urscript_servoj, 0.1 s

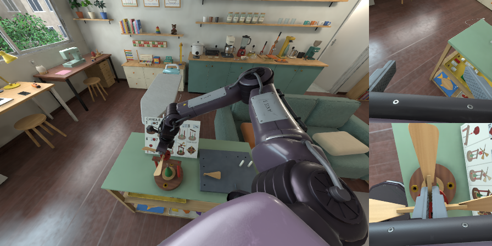R joints 103 45 -124 106 -45 -2 -76, 521 -146 298, 22 22 -95, 70 -71 0, 5. L joints -1 113 -111 141 74 1 -112, 240 397 347, 83 -2 -56, 7 -99 13, 110. Torso joints 915. Base. Head -34 43. Camera 137 -29 872, 60 -42 -69, -56 -83 1
servoj([1.7984, 0.7893, -2.1684, 1.8448, -0.7917, -0.0404, -1.3338]) # right
rq_move(243) # right
servoj([-0.0163, 1.9771, -1.9352, 2.4618, 1.2989, 0.0203, -1.9581]) # left
rq_move(0) # left
set_torso([0.915])
set_base([0.000, 0.000, 0.0000])
set_head([-0.5961, 0.7522])

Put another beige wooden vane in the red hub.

servoj([1.7937, 0.7913, -2.1713, 1.8456, -0.7869, -0.0436, -1.3364]) # right
rq_move(210) # right
servoj([-0.0169, 1.9787, -1.9365, 2.4630, 1.3003, 0.0220, -1.9583]) # left
set_base([0.000, 0.000, 0.0002])
set_head([-0.5937, 0.7526])
